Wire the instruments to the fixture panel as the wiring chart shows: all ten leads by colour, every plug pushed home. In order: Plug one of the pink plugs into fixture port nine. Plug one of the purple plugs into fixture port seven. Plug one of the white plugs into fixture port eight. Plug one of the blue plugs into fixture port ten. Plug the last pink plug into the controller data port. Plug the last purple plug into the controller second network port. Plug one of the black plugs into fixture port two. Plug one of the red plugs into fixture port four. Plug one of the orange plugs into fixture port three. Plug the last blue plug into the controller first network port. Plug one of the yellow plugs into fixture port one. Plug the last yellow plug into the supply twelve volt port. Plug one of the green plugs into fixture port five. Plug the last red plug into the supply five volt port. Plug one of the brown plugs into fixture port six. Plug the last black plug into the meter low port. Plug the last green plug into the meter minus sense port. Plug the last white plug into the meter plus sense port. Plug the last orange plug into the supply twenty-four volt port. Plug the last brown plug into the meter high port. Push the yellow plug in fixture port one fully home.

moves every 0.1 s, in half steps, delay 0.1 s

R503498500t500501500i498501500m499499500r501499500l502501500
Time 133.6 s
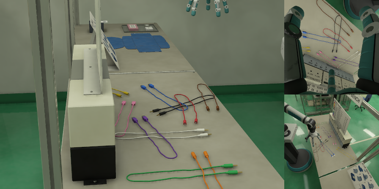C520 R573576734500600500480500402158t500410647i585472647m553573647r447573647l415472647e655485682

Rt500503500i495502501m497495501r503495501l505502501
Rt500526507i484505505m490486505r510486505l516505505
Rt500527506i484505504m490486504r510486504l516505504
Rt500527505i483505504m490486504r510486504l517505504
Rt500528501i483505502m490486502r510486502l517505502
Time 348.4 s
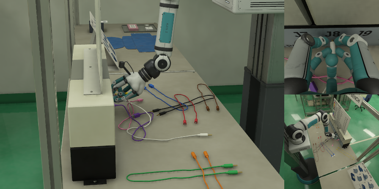C520 R471659674422562492544564563026t500475647i523492647m509514646r513483593l493498642e540521693

Rm504505500l493498500
Rm501500501l491497502
Rl494498504
Rm499498501l497499504
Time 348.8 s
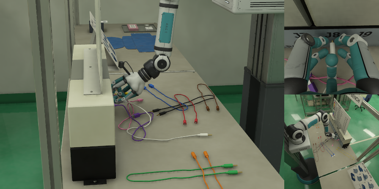C520 R471659674422561492544564563030t500475647i523492647m513519647r513483593l482494643e540521693

Rm499498500
hold
hold
R504498504l500500501
R509498505501500499500
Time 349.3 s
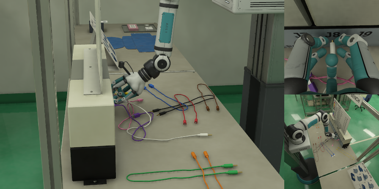C520 R471659674422561492544564563028t500475647i523492647m512517647r513483593l481494646e540521693

R513500507501498496500
R516502506500496494500
R513500507
R509498505500498497500
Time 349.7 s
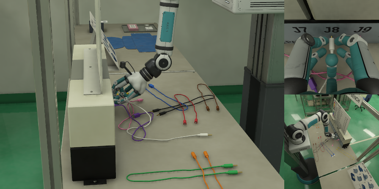C520 R474660675424564491544562564028t500475647i523492647m512517647r513483593l480494647e540520694

R506498505
hold
hold
R501498501
Rm496494500l507502500
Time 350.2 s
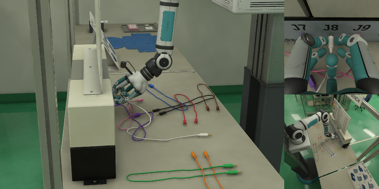C520 R475660675424565491545562565028t500475647i523492647m512517647r513483593l480494647e540520694

Rm494492497l510503497
Rm493491496l511503496
Rm493490495l512504494
Rm494491495l511504495
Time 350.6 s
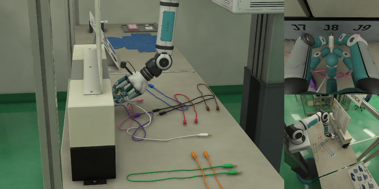C520 R475660675424565491545562565021t500475647i523492647m506508644r513483593l490497644e540520694

Rm493491494l511504494
Rm492491494
Rl510505494
hold
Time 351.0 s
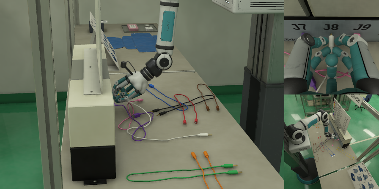C520 R475660675424565491545562565020t500475647i523492647m506506645r513483593l492496645e540520694

Rl510506493
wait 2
R494494500
R489492500
R484490499
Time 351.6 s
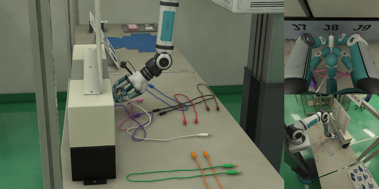C520 R474660675424565491545561565020t500475647i523492647m505507645r513483593l491497645e540520694

R484492499
R484494499
hold
R489494500
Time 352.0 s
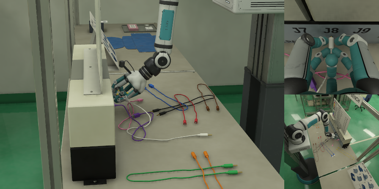C520 R473659675425565491545561565021t500475647i523492647m504508645r513483593l489499645e540519695

hold
hold
R486496501
R482494499
